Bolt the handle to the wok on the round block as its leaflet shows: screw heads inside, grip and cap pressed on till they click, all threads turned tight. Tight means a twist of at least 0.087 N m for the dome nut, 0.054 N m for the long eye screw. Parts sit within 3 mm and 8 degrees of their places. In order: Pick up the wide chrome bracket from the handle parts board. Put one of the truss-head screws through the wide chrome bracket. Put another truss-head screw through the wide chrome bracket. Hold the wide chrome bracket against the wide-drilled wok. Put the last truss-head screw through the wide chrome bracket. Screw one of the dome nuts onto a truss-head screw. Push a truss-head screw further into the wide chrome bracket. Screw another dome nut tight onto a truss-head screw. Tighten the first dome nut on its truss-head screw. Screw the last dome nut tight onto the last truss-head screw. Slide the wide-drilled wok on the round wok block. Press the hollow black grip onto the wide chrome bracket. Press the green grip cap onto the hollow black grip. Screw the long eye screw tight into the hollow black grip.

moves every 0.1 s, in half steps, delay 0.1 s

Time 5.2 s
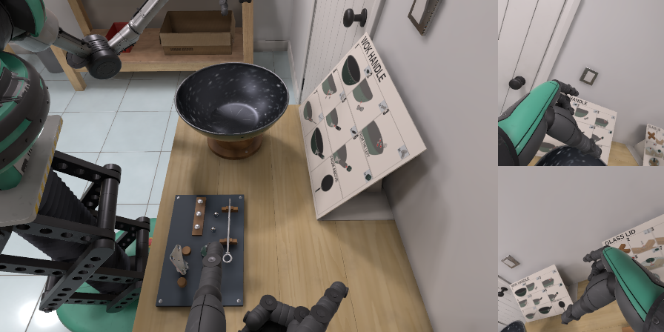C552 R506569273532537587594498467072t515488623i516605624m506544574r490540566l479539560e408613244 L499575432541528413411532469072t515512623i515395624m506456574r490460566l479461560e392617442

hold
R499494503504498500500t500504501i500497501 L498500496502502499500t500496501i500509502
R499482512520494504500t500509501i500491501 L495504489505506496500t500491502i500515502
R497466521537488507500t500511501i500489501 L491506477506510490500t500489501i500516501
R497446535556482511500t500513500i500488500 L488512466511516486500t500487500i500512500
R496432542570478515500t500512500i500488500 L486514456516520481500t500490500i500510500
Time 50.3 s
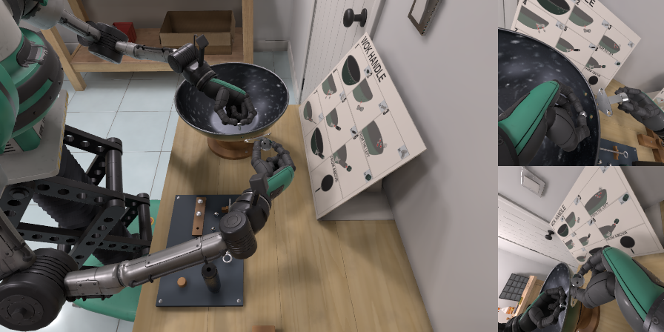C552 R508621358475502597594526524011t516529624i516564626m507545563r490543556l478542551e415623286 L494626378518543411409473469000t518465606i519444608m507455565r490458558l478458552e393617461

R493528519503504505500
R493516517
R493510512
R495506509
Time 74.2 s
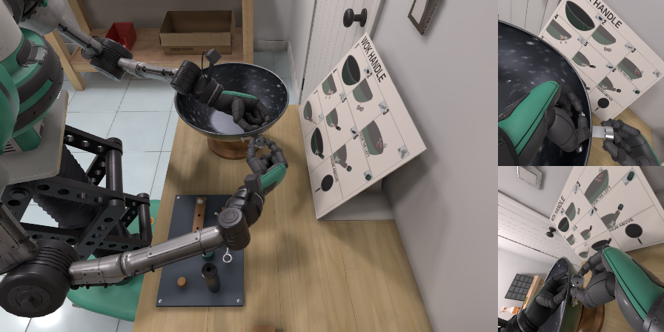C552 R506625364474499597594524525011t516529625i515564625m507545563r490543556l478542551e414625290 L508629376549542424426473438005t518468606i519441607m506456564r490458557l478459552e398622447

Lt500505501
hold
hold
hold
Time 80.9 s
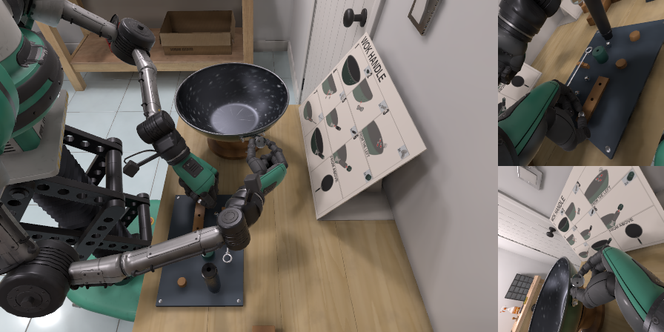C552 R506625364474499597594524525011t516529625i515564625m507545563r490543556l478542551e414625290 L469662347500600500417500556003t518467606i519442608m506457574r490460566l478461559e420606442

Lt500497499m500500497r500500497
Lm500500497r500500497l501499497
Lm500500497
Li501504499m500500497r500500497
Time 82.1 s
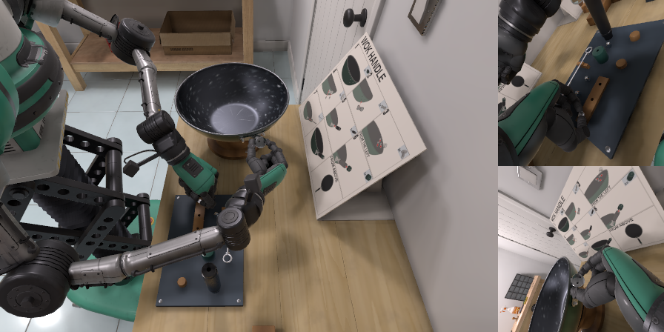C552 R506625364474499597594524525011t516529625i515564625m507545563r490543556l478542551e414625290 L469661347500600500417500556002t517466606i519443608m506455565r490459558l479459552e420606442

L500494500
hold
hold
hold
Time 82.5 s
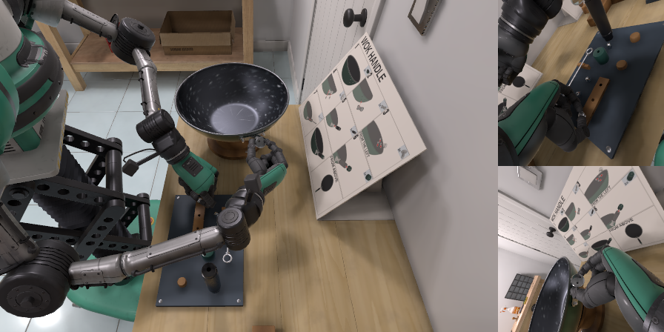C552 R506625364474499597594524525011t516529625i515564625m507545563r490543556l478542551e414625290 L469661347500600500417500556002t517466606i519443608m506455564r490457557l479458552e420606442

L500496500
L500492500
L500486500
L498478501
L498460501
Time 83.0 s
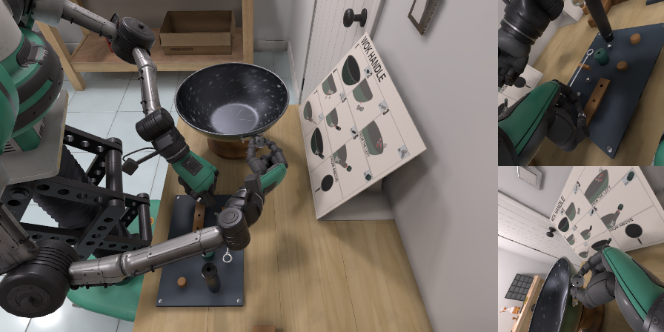C552 R506625364474499597594524525011t516529625i515564625m507545563r490543556l478542551e414625290 L469659347500600500417500556002t517466606i519443608m506455564r490457557l479458552e421605443

L500442500
L500428500e520472506
L499418503500498500500e521468508
L499414512496494502500e513472514
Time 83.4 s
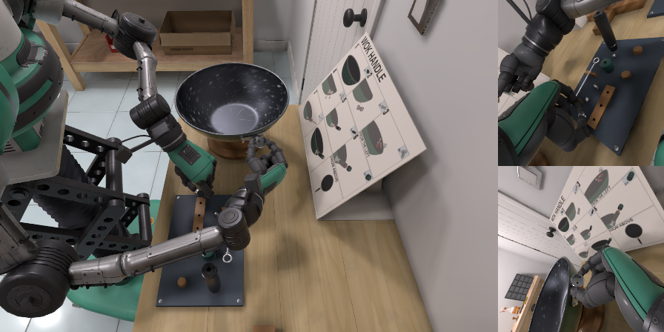C552 R506625364474499597594524525011t516529625i515564625m507545563r490543556l478542551e414626290 L469649347500600500417500556002t517466606i519443608m506455564r490457557l479458552e423602444

L500416522490488503500e503480525
L500422538483482506500
L498430552477476507500
L497438559475472508500
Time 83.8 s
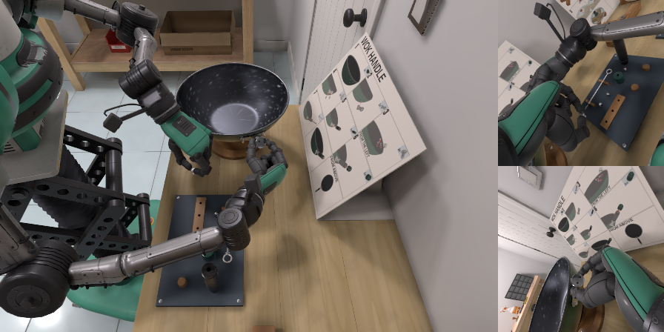C552 R506625364474499597594524525011t516529625i515564625m507545563r490543556l478542551e414625290 L469631351499600493413502549002t517466606i519443608m506455564r490457557l479458552e424597449

L497446559477470507500
L497448559477470507500
L497448559475470508500
L497448559475470508500
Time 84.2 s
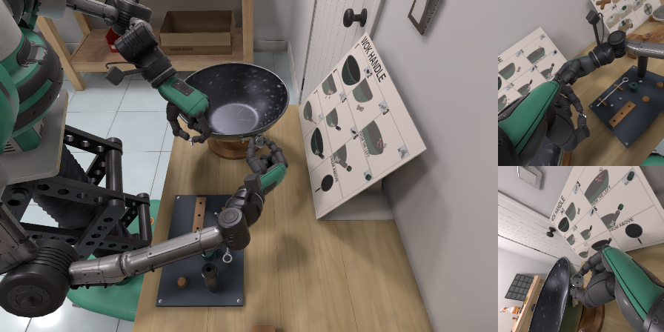C552 R506625364474499597594524525011t516529625i515564625m507545563r490543556l478542551e414625290 L468619363497597475405505529002t517466606i519443608m506455564r490457557l479458552e417599460

L498450556475470508500
L501458553474472506500t501497499e464498540
L506466550474472506500
L512478548477472507500
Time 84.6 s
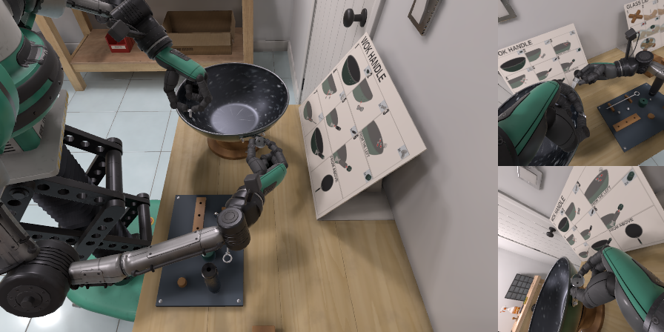C552 R506625364474499597594524525011t516529625i515564625m507545563r490543556l478542551e414626290 L468609373500590457400504507002t517466606i519443608m506455564r490457557l479458552e409599469

L518486542477470507500
L524498535475470508500
L529508533474470506500
L531512532474472506500
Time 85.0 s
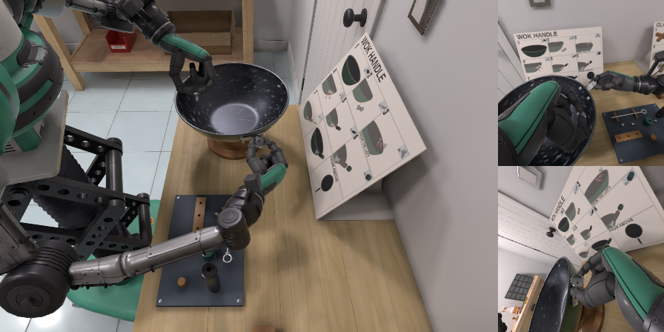C552 R506625364474499597594524525011t516529625i515564625m507545563r490543556l478542551e414626290 L473606382507580440401497484002t518466606i519443608m506455564r490457557l479458552e400602474

L531514532474472506500
L530514530474470506500
L529514528477470507500
L533516526477470507500
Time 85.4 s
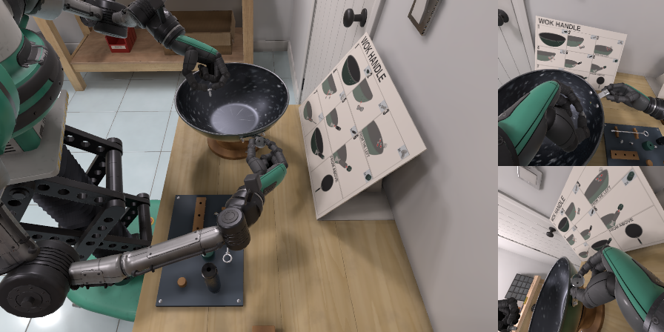C552 R506625364474499597594524525011t516529625i515564625m507545563r490543556l478542551e414626290 L479608388516570430406489467002t518466606i519443608m506455564r490457557l479458552e396605474

L535522523476472505500
L542542509478476504500
L550558494484480503500e501528466
L550568476492488502500t501496498i500504498e514526460
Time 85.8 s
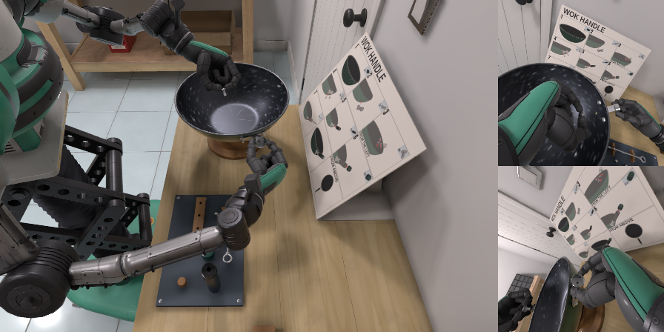C552 R506625364474499597594524525011t516529625i515564625m507545563r490543556l478542551e414626290 L488614391529557423416477451002t518466606i519443608m506455564r490457557l479458552e393612469

L547568464e519522457
L536560460
L526544461500500500500
L514530469
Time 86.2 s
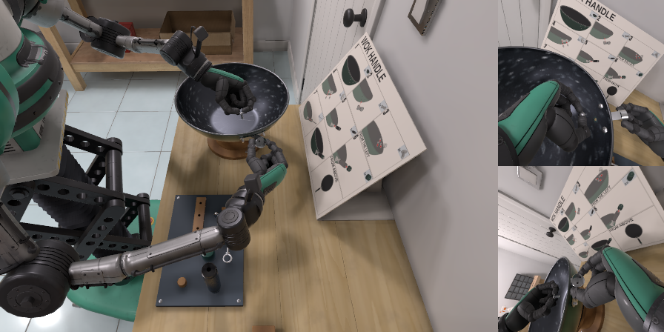C552 R506625364474499597594524525011t516529625i515564625m507545563r490543556l478542551e414625290 L496626385531556423418475449002t518466606i519444608m506456564r490457557l479458552e396615462

L509518478
hold
hold
L500500500
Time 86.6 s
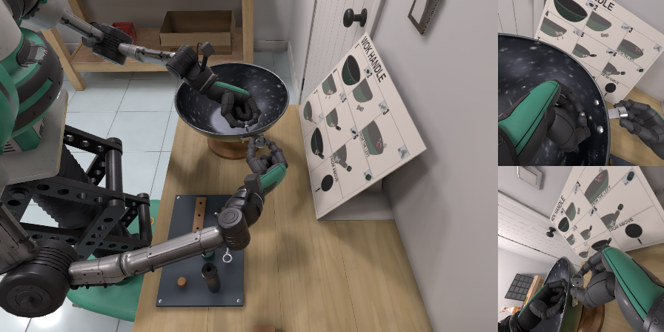C552 R506625364474499597594524525011t516529625i515564625m507545563r490543556l478542551e414625290 L499630381531556423418475449001t518466606i519444608m506456564r490457557l479458552e398617458

hold
hold
L502502495
L506504488
L506504488500498500500
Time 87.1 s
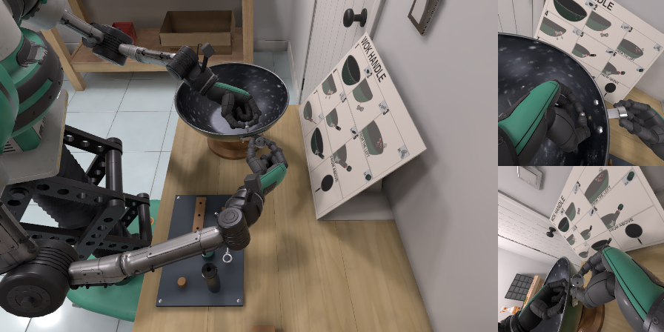C552 R506625364474499597594524525011t516529625i515564625m507545563r490543556l478542551e414625290 L499631380531556423418475449001t518466606i519444608m506456564r490457557l479458552e398617457

hold
L501500497
hold
L500500500
hold
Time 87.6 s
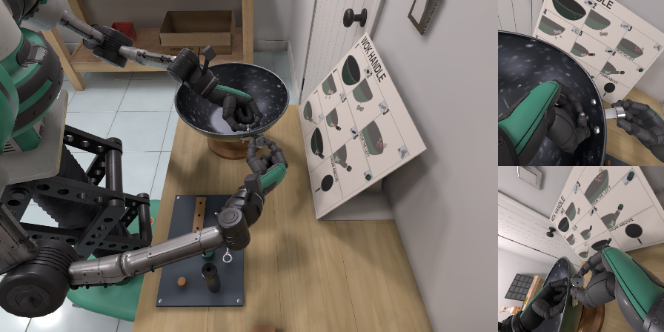C552 R506625364474499597594524525011t516529625i515564625m507545563r490543556l478542551e414625290 L500631379532556423418475448001t518466606i519444608m506456564r490457557l479458552e399617456

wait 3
L499500498
L501502497
L500502496
L501502497
L501502497
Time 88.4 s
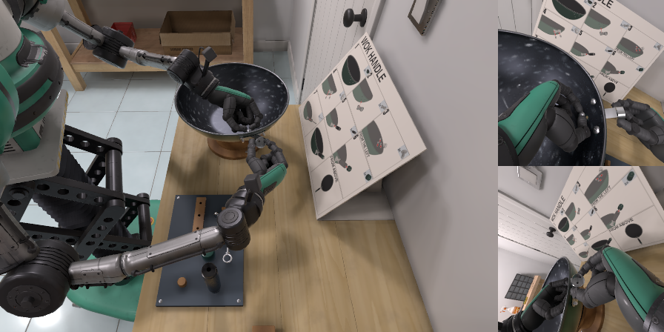C552 R506625364474499597594524525011t516529625i515564625m507545563r490543556l478542551e414625290 L500632378532556423418475448001t518466606i519444608m506456564r490457557l479458552e399617455

hold
L501500497
L501500497
L501502497
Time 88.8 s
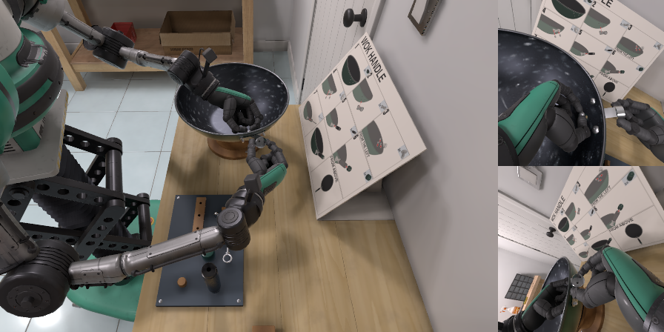C552 R506625364474499597594524525011t516529625i515564625m507545563r490543556l478542551e414625290 L500632378532556423418475448001t518466606i519444608m506456564r490457557l479458552e399618455

L501502497
L500502496
L500500500
L499498503
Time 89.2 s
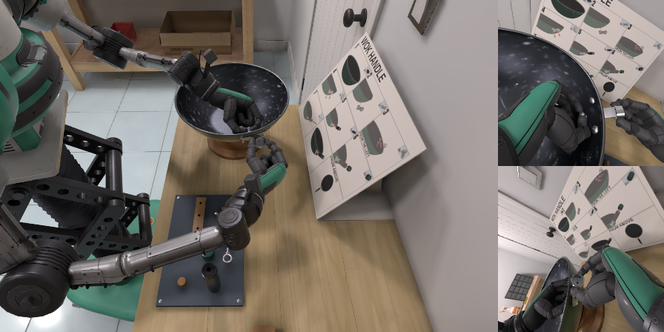C552 R506625364474499597594524525011t516529625i515564625m507545563r490543556l478542551e414625290 L500632377531556423418475448001t518466606i519444608m506456564r490457557l479458552e399618454

hold
hold
hold
hold
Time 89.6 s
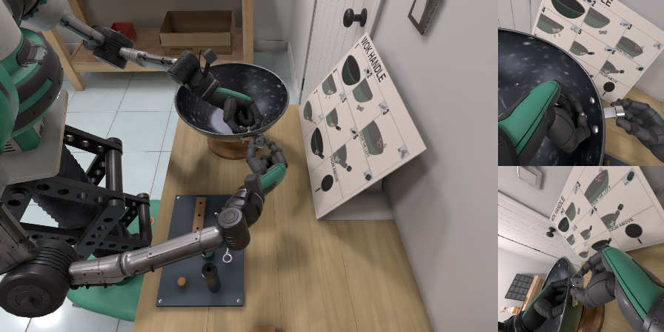C552 R506625364474499597594524525011t516529625i515564625m507545563r490543556l478542551e414625290 L500632377532556423418475448001t518466606i518444608m506456564r490457557l479458552e399618454

hold
L501500497
hold
L501502497
L501502497
L501502497
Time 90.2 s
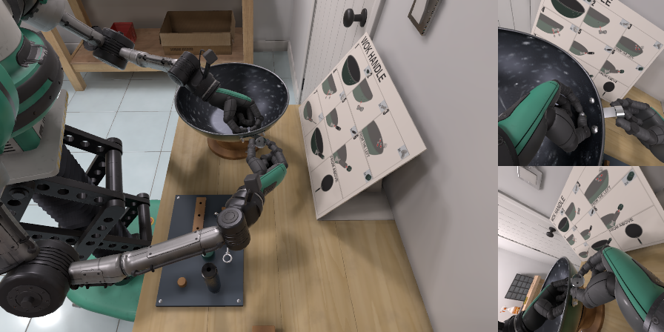C552 R506625364474499597594524525011t516529625i515564625m507545563r490543556l478542551e414625290 L500632377532556423418475448001t518466606i518444608m506456564r490457557l479458552e399618454

L501502497
hold
L501502497
L501502497
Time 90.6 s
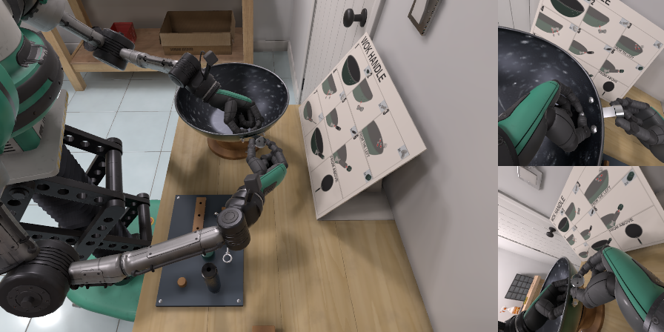C552 R506625364474499597594524525011t515529625i515564625m507545563r490543556l478542551e414625290 L501633376532556423418475448001t518466606i518444608m506456564r490457557l479458552e399618454

L501502497
L500498500
Lt499496499i501505497
L499498503
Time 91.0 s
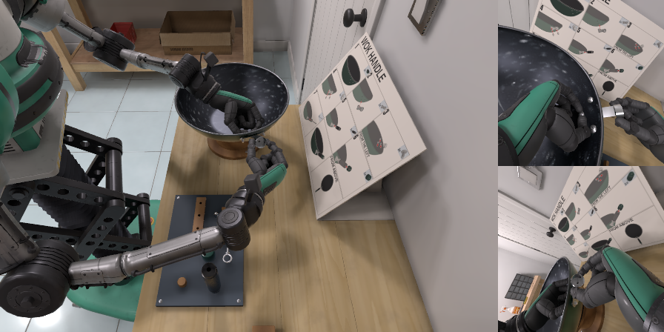C552 R506625364474499597594524525011t515529625i515564625m507545563r490543556l478542551e414625290 L501633376532556423418475448001t518466606i519444608m506456564r490457557l479458552e400618453

hold
hold
hold
L500500500
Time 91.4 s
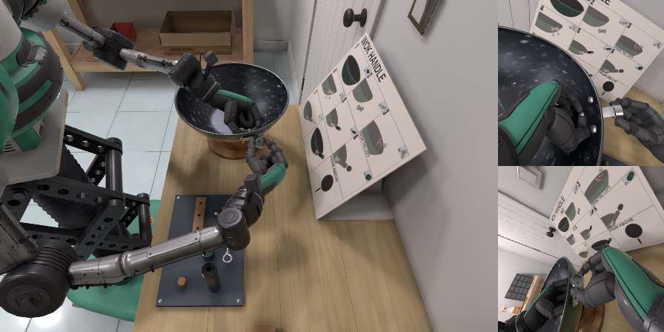C552 R506625364474499597594524525011t515529625i515564625m507545563r490543556l478542551e414625290 L501633376532556423418475448001t517466607i519444608m506456564r490457557l479458552e399618453

hold
L501502497
hold
L501502497
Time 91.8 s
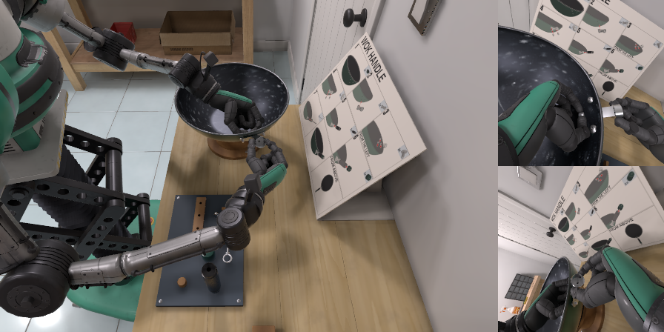C552 R506625364474499597594524525011t515529625i515564625m507545563r490543556l478542551e414625290 L501633376532556423418475448001t517466607i519444608m506456564r490457557l479458552e400618453

L501502497
hold
hold
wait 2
R500500500503500505500
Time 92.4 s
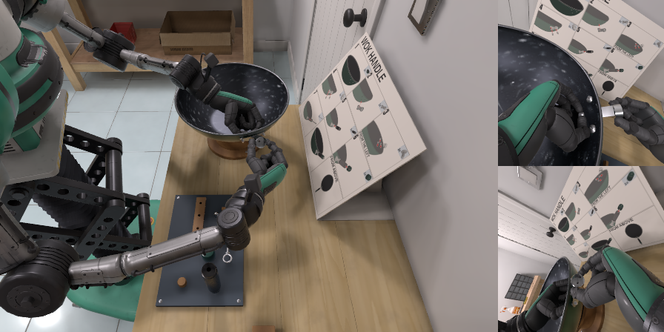C552 R506625364474499597594524525011t515529625i515564625m507545563r490543556l478542551e414625290 L501633376532556423418475448001t517466607i519444608m506456564r490457557l479458552e400618453

R500500500505498511500
hold
hold
hold
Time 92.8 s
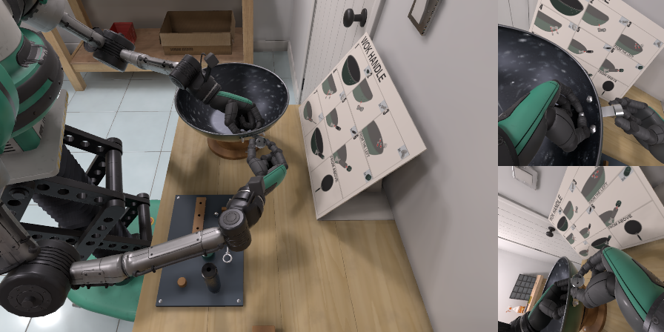C552 R506625364474495596592528527011t515529625i515564625m507545563r490543556l478542551e414625290 L501633376532556423418475448001t517466607i519444608m506456564r490457557l479458552e400618453

R500498500
L500500500
R500498500
hold
R500498500
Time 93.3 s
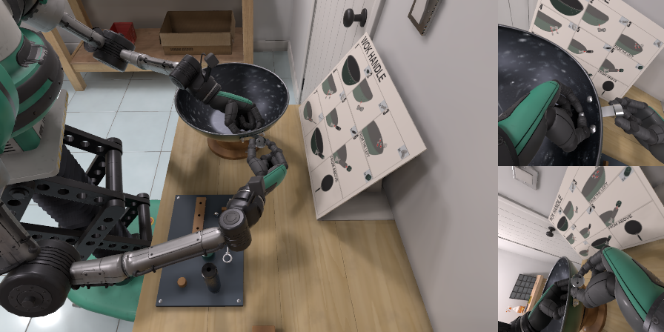C552 R506625364474495596592528527011t515529625i515564625m507545563r490543556l478542551e414625290 L501634375532556423418475448001t517466607i519444608m506456564r490457557l479458552e400618453

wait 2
Rt505537483 Lt500498499i500502499
Lt499500500i500501500
Lt500501500i500499500
Lt500502500i500498500
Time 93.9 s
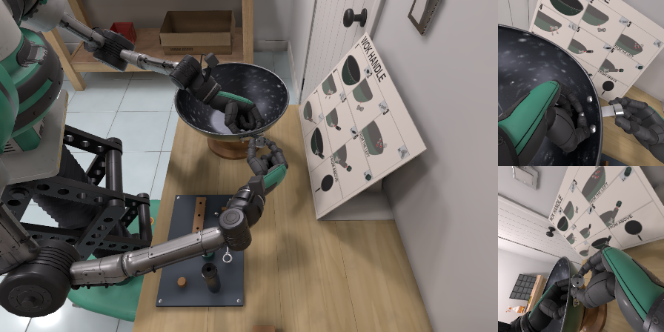C552 R506624364474495596592528527011t515529624i515564625m507545563r490543556l478542551e414625290 L501634375532556423418475448002t517466607i519444608m506456564r490457557l479458552e400618453

Lt501503500i500497500
Lt500504500i499497500
Lt500502500i499495500m500501504r500502503l500502502
Lm500500506r500502504l501502503
